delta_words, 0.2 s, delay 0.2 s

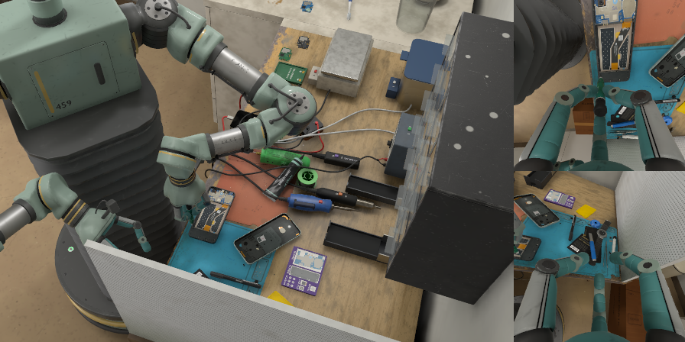R -250 1118 552, 78 50 -38, -51 15 -85, 36, tips 0 -26 146, 23 13 147, -22 12 146. L -151 1164 698, 0 100 0, 99 0 13, 6, tips 0 14 146, 9 -5 147, -8 -3 146. Base. Camera 1259, 1 82 58, 100 -1 0

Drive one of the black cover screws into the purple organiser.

R right 0 open 1t500501500i499500499m500500500 L right 2 down 3 near 3 ccw 61 open 27t501466476i469526468m526520476 B500500500
